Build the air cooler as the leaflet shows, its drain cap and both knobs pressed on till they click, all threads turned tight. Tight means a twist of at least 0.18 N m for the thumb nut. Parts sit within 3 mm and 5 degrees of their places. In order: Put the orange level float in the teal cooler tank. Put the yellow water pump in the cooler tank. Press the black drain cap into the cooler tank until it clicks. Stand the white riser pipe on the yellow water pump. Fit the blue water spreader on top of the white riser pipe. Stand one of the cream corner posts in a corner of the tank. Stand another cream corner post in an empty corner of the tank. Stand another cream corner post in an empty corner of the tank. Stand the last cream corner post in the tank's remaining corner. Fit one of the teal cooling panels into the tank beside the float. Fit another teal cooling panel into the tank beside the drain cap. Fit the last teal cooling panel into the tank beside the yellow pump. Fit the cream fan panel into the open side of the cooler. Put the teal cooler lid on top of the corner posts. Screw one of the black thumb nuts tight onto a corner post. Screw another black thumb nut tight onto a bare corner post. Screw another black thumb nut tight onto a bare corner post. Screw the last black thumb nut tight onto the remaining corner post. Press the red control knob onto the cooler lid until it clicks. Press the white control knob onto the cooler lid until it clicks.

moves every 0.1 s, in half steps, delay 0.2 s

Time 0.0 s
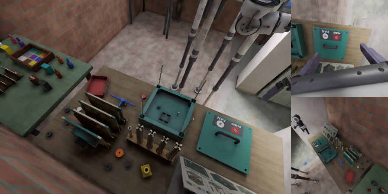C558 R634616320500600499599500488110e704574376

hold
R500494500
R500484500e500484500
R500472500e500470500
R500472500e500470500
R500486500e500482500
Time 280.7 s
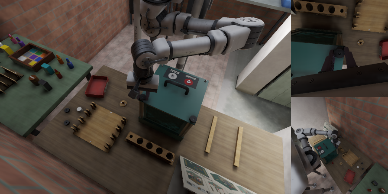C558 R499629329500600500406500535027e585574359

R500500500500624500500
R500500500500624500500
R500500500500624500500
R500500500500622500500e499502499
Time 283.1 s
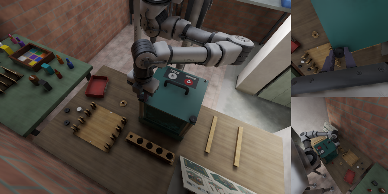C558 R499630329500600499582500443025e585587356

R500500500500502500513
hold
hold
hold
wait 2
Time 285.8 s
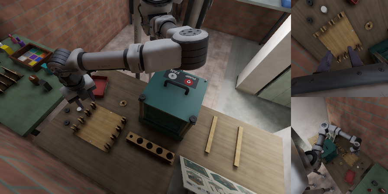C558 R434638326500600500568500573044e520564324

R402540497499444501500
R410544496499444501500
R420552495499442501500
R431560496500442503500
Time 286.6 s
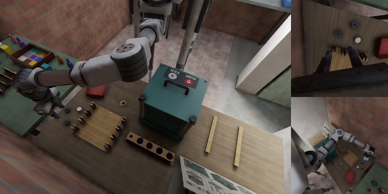C558 R399662324500600500486500599044e486577324

R493568498499460501500
R497548500499474501500
R500526500499486501500
R500508500500496500500
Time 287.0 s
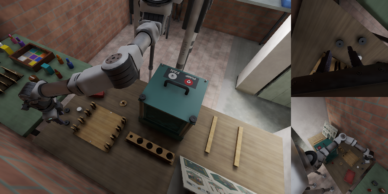C558 R396675323500600499460500592044e481585324

R500500500
hold
R500502500
R500512500
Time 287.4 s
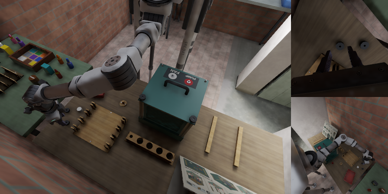C558 R396677323499600499457500590044e481586324

R499524501
R499536501
R499542501
R500536500
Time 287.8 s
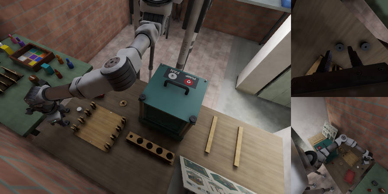C558 R396683323500600499457500590044e480588325

R500526500
R500516500
R500508500500500500475
hold
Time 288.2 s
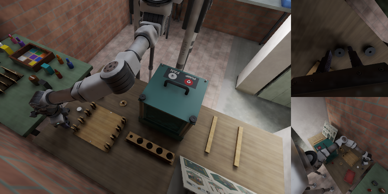C558 R396687323499600499457500590044e479592325

hold
hold
hold
hold
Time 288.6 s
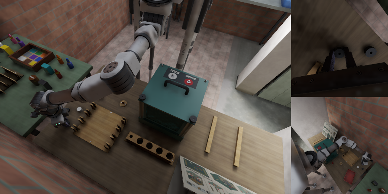C558 R396688323500600499457500590025e479592325

hold
R500480500500500500490
R500456500
R500426500
R501406501
R500390500
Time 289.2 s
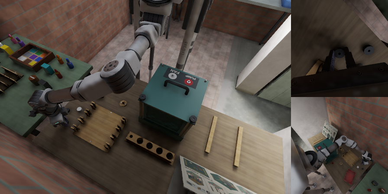C558 R396682323499600499457500590025e480587325

R500386500
R500388500500500500500
R500398500
R500420500
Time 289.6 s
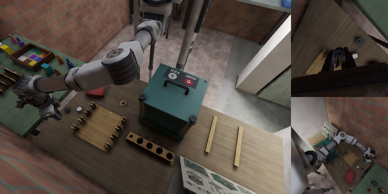C558 R396659324499600499457500590025e484574325

R500446500
R500472500
hold
hold
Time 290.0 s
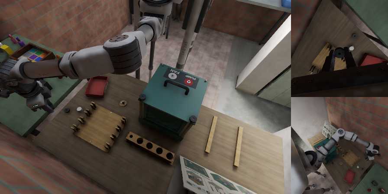C558 R396644324499600499457500590025e485568326

hold
B498499500
B494494500
B487487500
B480480500
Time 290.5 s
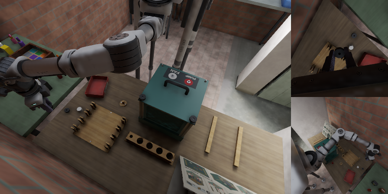C558 R396644324499600499457500590025e485568327

B473474499
B468469499
B463465500
B460461500
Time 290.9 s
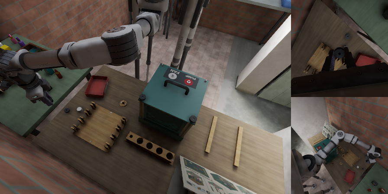C558 R392644336499600499457500590025e480568341

B457459500
B456458499
B456458499
B458459499
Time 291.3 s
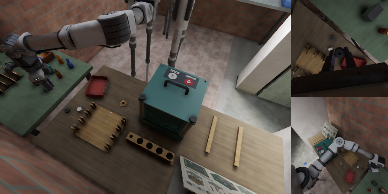C558 R384644359499600499457500590025e473568364

B460461500
B464465500
B468469500
B473474500
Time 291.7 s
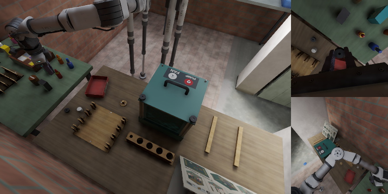C558 R377643383499600499457500590025e466568387

B479480500
B486487499
B494494499
hold
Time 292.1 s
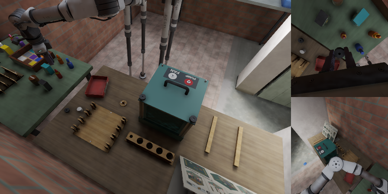C558 R372643397499600499457501590025e462568399

hold
hold
hold
hold
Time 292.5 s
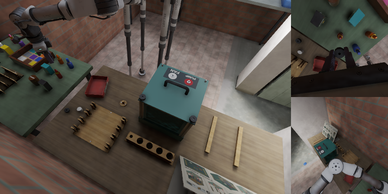C558 R372644397499600499457500590025e461568399

hold
R500480500500490500500
R503458500500478500500
R510436499500464500500
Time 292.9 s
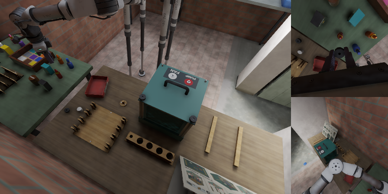C558 R372643398499600499457500590025e461567400

R520426498500452500500e525466504
R536426494500444500500e541490492
R553436492501442499500e556504484
R571452489501442499500e572510480
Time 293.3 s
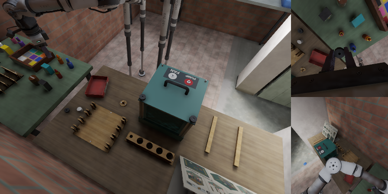C558 R376628397499600499429500570025e467561400

R586464487500442500500e586496487
R598478486500442500500e597500490
R608486485501442499500e605508493
R613492484501442499500e609500503
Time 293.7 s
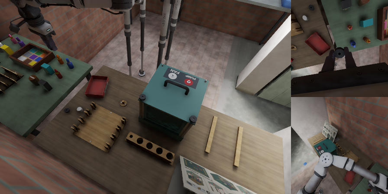C558 R390620395499600499408499540025e485562397

R613490484501442499500e610484516
R612490487501442499500e607498519
R611490485501442499500e607516519
R613492484501442499500e605510529
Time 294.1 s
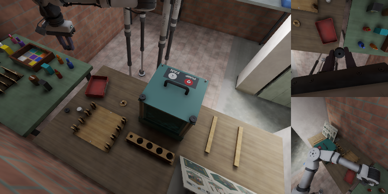C558 R414618392499600499400499499025e508561400

R613490484499442499500e603494541
R611490485499442499500
R611490485501442499500
R613490484501442499500
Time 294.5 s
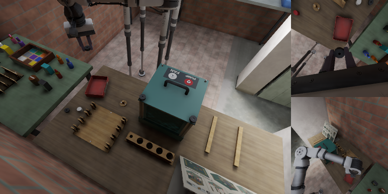C558 R440616389499600499412499453025e530561408

R613490484500442500500
R611490485500442500500
R611490485501442499500
R611490482501442499500e563496572
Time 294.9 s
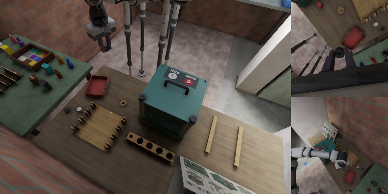C558 R464614386499600499439499421025e548559423

R611490482501442499500e556496573
R613490484500442500500e549496574
R613490484499442499500e542494573
R613490484499442499500
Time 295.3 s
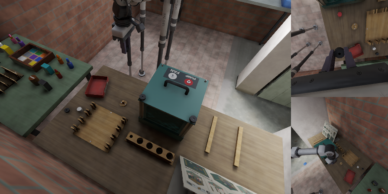C558 R485612383500600500472499404025e559558439

R610490484501442499500
R605494485501444499500
R598500486500446500500
R577518489499448499500
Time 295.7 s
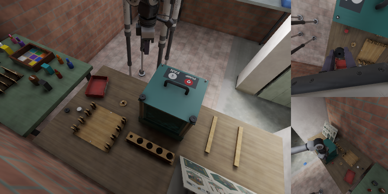C558 R508610380500600500514500401025e565556452

R553536492499452499500
R529544496501462499500
R511540498500472500500e507516502
R501526499500486500500
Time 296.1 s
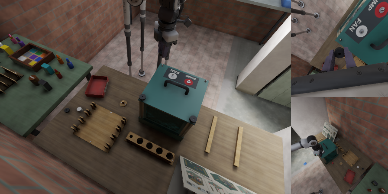C558 R523615378500600499549499413025e568557457

hold
hold
hold
R500514500
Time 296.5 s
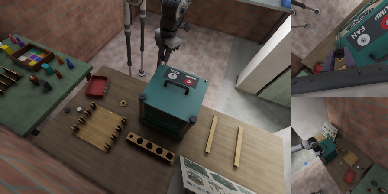C558 R523619378500600500556499417025e568559457

R500530503
R500536503
R500532500
R500528500499500501500
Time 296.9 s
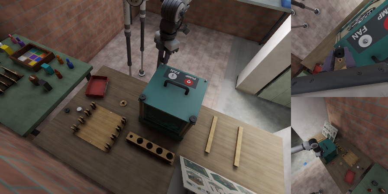C558 R524624378500600500556500417025e569560457

R500522500499508501500
R500512500500548500500
R500504500500592500500
R500502500500616500500
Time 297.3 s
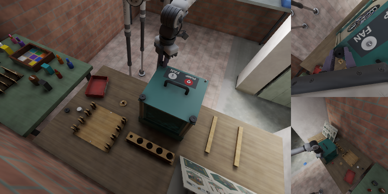C558 R524628378500600499545499411025e570564457

R500502500500622500500
R499502501500622500500
R499502501500622500500
R499502501500622500500
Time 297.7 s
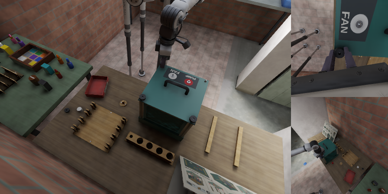C558 R524628378500600499463499407025e571569456

R499502501500624500500e506534495
R499502501500624500500
R499502501500622500500
R499502501500622500500
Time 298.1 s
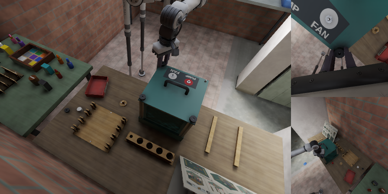C558 R524628378500600500405500469025e572576454

R499502501500624500500
R499502501500624500500
R499502501500622500500
R499502501500622500500
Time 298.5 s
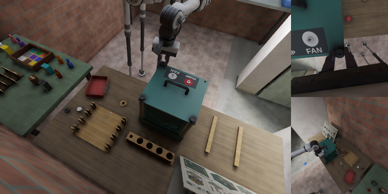C558 R524628378501600500415501553025e573580453

R499502501500624500500
R499502501500624500500
R499502501500622500500e503500506
R499502501500622500500e502486509
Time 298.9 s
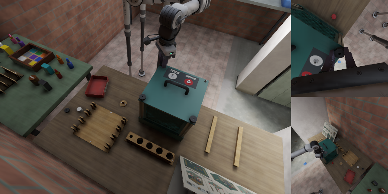C558 R523628378501600499487501599025e573584453

R499502501500622500500
R500502500500622500500
R500502500500624500500
R500502500500624500500
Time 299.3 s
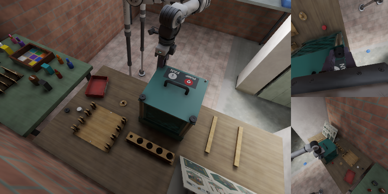C558 R524628378501600499567500574025e573583453

R500502500500622500500e501496504
R500502500500622500500e499484501
R500502500500614500500
R500502500500574500500
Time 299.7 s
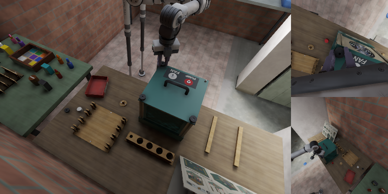C558 R524629378500600498600500495025e573583454

hold
hold
R500502500500500500500
hold
